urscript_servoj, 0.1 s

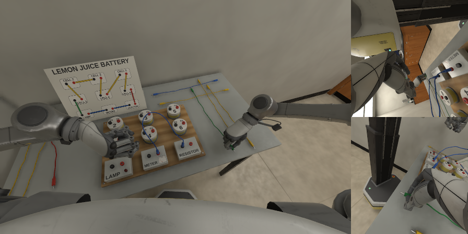R joints 58 74 -92 105 -55 58 91, 377 -258 39, -21 -7 -97, -38 92 2, 0, tips 18 40 122, 19 61 123, 7 48 72, -11 45 64. L joints 5 89 -32 144 -44 33 29, 312 141 241, 54 -68 -50, 78 63 0, 13, tips 16 -30 122, 18 -72 123, 7 -47 80, -11 -43 71. Torso joints 777. Base. Camera 128 3 616, 59 2 -81, 4 -100 0
servoj([1.0099, 1.2921, -1.6052, 1.8390, -0.9655, 1.0043, 1.5962]) # right
rq_move(255) # right
set_thumb([0.018, 0.040, 0.122]) # right
set_index([0.019, 0.061, 0.123]) # right
set_middle([0.007, 0.048, 0.072]) # right
set_ring([-0.011, 0.045, 0.064]) # right
servoj([0.0886, 1.5539, -0.5566, 2.5137, -0.7623, 0.5712, 0.5005]) # left
rq_move(224) # left
set_thumb([0.016, -0.030, 0.122]) # left
set_index([0.018, -0.072, 0.123]) # left
set_middle([0.007, -0.047, 0.080]) # left
set_ring([-0.011, -0.043, 0.071]) # left
set_torso([0.777])
set_base([0.000, 0.000, 0.0000])

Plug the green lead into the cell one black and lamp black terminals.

servoj([1.0007, 1.3740, -1.5382, 1.9086, -0.9325, 0.9979, 1.4739]) # right
set_thumb([0.018, 0.043, 0.121]) # right
set_index([0.020, 0.058, 0.122]) # right
servoj([0.1364, 1.5413, -0.5914, 2.5084, -0.7875, 0.5702, 0.5316]) # left
set_middle([0.006, -0.047, 0.079]) # left
set_ring([-0.011, -0.043, 0.070]) # left
set_base([0.000, 0.000, -0.0003])
